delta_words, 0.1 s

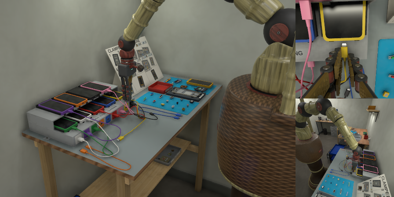R -98 592 1367, 1 100 0, 50 0 87, 11. Base. Camera 662, 0 40 91, 100 -1 0

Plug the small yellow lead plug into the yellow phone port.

R left 3 away 2 close 11 B500500500
